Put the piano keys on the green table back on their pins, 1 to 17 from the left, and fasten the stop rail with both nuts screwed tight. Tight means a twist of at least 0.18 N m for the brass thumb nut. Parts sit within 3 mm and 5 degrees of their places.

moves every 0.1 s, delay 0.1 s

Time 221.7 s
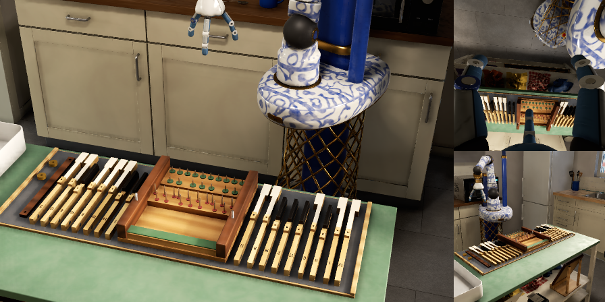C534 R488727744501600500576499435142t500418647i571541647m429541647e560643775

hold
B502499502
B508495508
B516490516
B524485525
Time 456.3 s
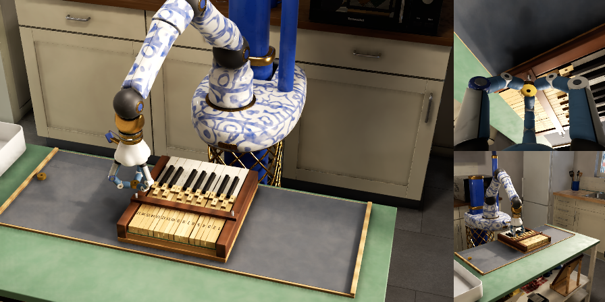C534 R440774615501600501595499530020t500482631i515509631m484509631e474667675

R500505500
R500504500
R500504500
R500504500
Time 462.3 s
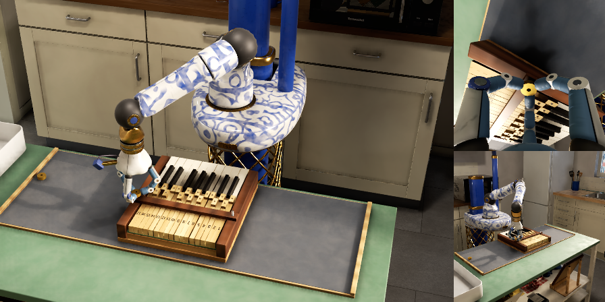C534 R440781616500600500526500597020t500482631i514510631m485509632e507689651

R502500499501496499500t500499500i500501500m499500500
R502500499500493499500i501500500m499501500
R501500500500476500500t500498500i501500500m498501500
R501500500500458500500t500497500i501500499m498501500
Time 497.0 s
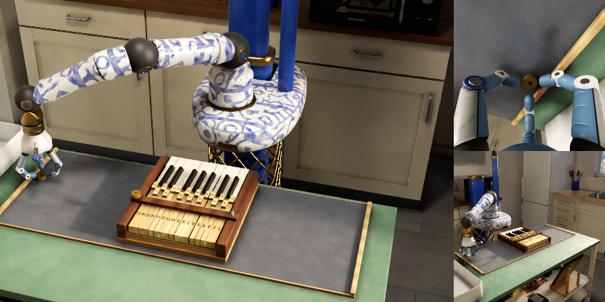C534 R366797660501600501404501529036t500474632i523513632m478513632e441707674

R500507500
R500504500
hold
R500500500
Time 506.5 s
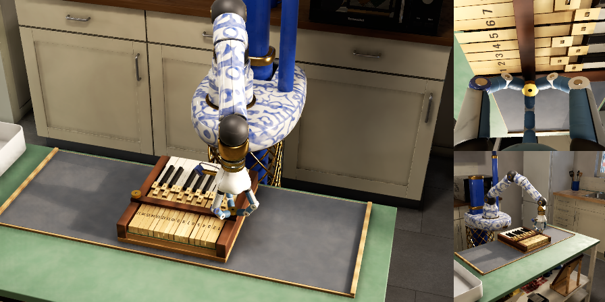C534 R504781597501600501577499564020t500483631i516510632m485509631e501672663

R499500500500526500500i491495494m509496495
R500500500500544500500
R500500500500553500500
R500500500500554500500
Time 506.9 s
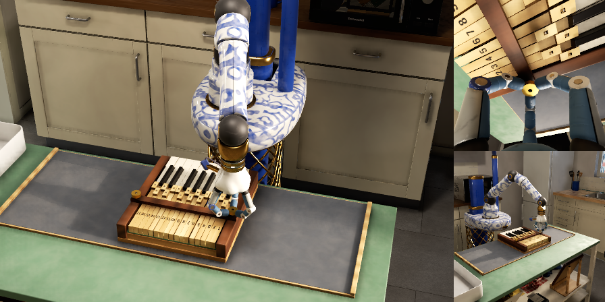C534 R504781597501600501599499517020t500483631i516508631m486510631e504672663

R500500500500554500500
R500500500500554500500i490497495m507495495e519502499
R500500500501555500500
R500499499501555500500
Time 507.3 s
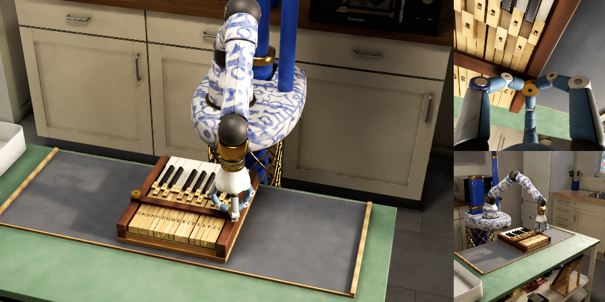C534 R504781597501600501587499451020t500482631i517508631m486510631e509672663

R500500499500554500500
R500500499500554501500
R500500499500554501500
R500500499500554500500
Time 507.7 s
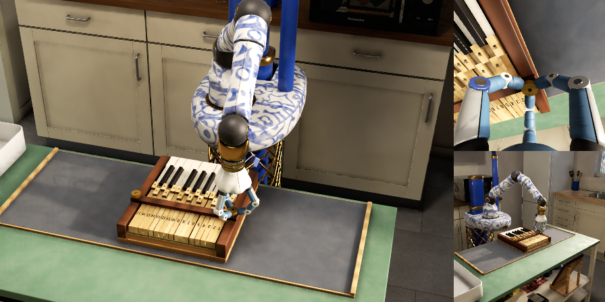C534 R504781597500600501517501401020t500482632i516508631m485509631e518674663

R500500499500554500500t500506497i490498495e517506500
R500500499500555500500
R500500499500555500500
R500500499500554500500
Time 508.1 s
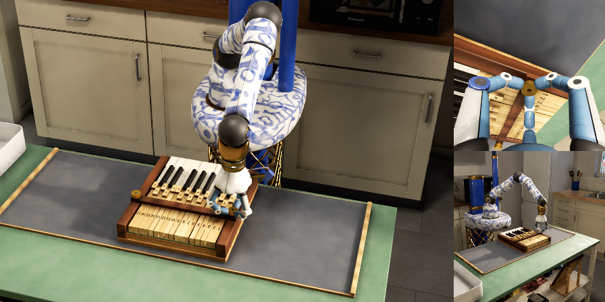C534 R504781597501600501450501413020t500481632i515508631m485509631e523675663

R500500499500554500500
R500500500500554501500e517509499
R500500500500554500500
R500500500500554500500
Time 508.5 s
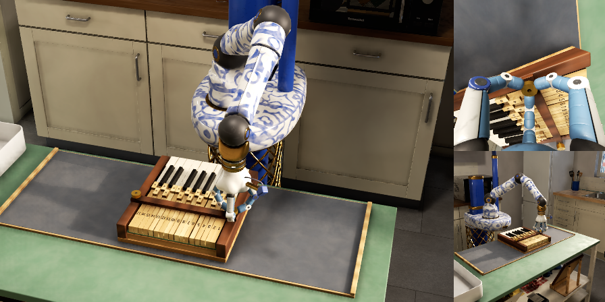C534 R504781597501600501402501483020t500482631i515509631m484509631e530679663

R500500500500555500500
R500500500501555501500e516513499
R500500500500554501500
R500500500500554500500i491498495
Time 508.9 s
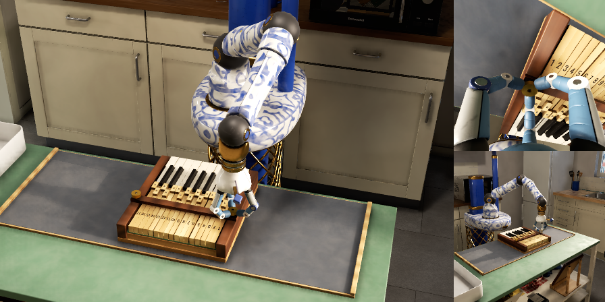C534 R504781596500600501418500558020t500483631i515509631m484510631e536684662

R500500501500554500500
R500500500500548500500m508495495e512512499
R501500501500528500500
R501500501500510500500
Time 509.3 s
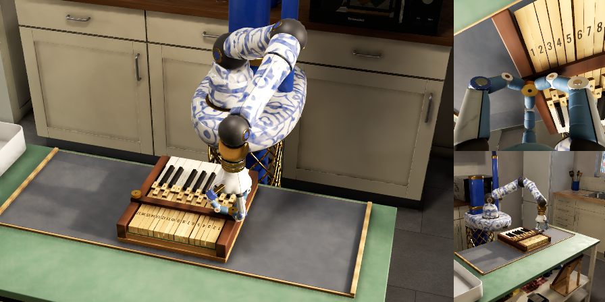C534 R504781596501600501468500595020t500483631i515509632m485510631e540687662

hold
hold
R500500501500498500500t500503498i494498496m505496497
R500500501500497500500t500501499i498499499m501499499
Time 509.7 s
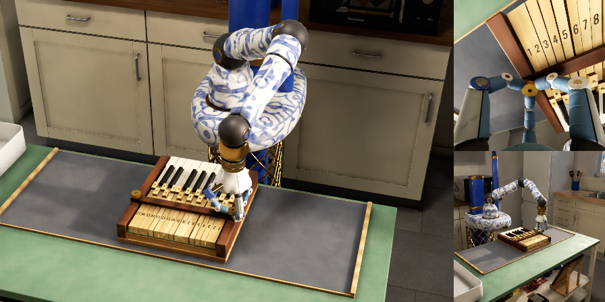C534 R504781596501600501469500595020t500482631i515509631m485510631e540688662

R501500500500497500500t500499500i501500500m500501500
R501500500500494500500t500499500i501501500m499501500
R500500500500477500500t500498500i501501500m498501500
R500499501500458500500t500497500i501501500m498501500
